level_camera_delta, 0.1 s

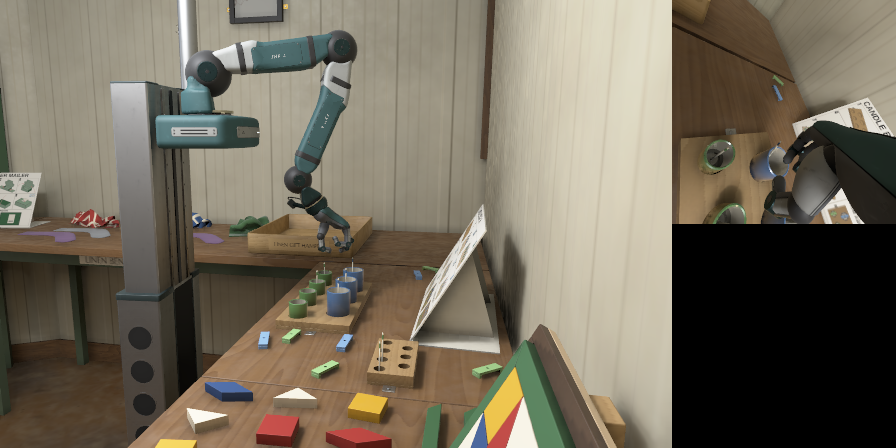R -1 330 1405, 1 99 -16, 93 5 38, 12, tips 18 28 106, 18 66 108, 7 44 74. Base. Camera 456, 0 17 99, 100 0 0

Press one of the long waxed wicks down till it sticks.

R521500516492483504501t500500500i500500499m500500500 B500500500
